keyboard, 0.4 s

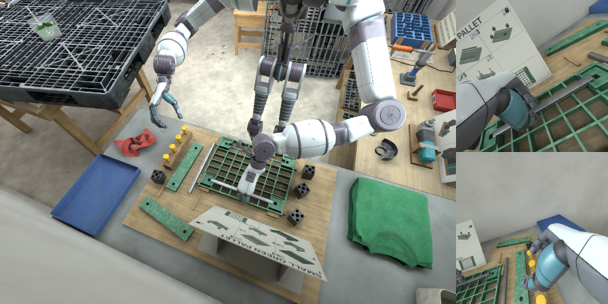R -293 736 638, 46 70 -54, -76 0 -65, 61, tips 22 17 153, 30 99 155, 6 99 154. L 35 902 347, -2 100 2, 37 -1 93, 11, tips 22 -42 153, 30 -73 155, 6 -73 154. Base. Camera 1726, -4 85 53, 100 5 0

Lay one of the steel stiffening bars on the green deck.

L> f4 x11
